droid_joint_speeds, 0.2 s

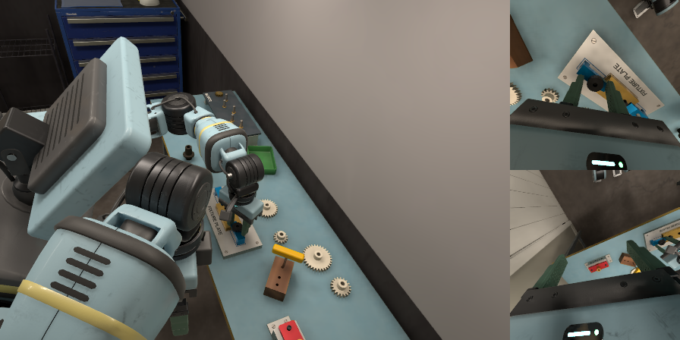R joints 4 138 69 106 -42 101 -121, 377 -210 309, 0 0 -100, 0 100 0, 110. L joints 129 23 -89 92 -84 94 -70, 532 83 56, 0 1 -100, -65 76 0, 41. Torso joints 333. Base. Camera 390 -459 777, 22 71 -67, 98 -19 11

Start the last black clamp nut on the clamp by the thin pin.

[0.00, 0.00, 0.00, 0.00, 0.00, 0.00, 0.00, 0.00, 0.04, 0.03, 0.03, 0.02, 0.04, 0.05, 0.04, 0.63, 0.000, 0.000, 0.000, 0.00]
